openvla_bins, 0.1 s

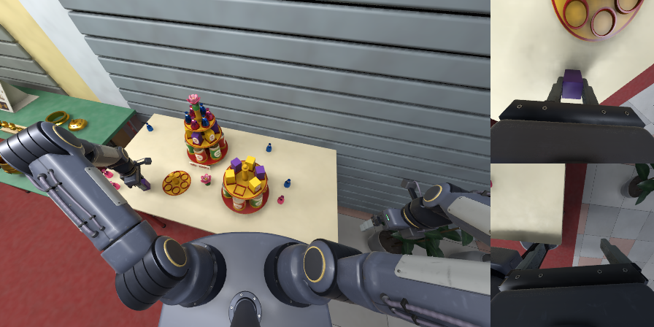R 439 208 551, 0 56 83, 100 6 -4, 110. L -496 100 844, 0 56 83, 35 78 -53, 33. Base. Head 0 56. Camera 794, 0 -56 -83

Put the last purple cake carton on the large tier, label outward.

128 128 128 128 128 128 255 128 125 124 128 128 128 70 128 128 128 128 128
